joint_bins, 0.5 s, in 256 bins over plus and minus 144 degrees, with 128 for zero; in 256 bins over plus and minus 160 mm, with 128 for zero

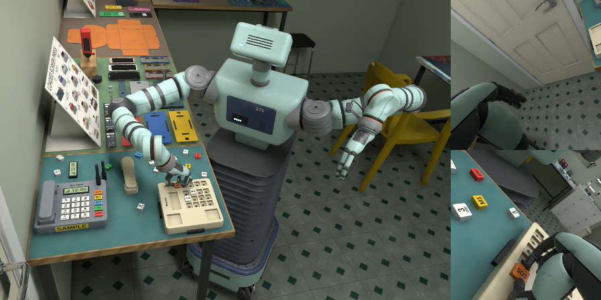R joints 74 54 -51 101 -102 104 81, 453 -120 31, 4 -6 -100, -60 80 -7, 12, tips 15 22 91, 15 54 92, 6 38 53. L joints 86 130 -44 125 142 -80 40, 378 360 273, 1 0 -100, -98 19 -1, 81, tips 13 10 103, 18 -89 104, 3 -90 105. Torso joints 167. Base. Camera 1299 288 933, -76 -23 -61, -38 92 11

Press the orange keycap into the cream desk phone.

128 128 129 127 130 129 126 25 128 132 128 128 125 128 128 127 136 128 128 128 128 128 128 128 255 128 128 128 128 128 128 128 128 128 128 128 128 128
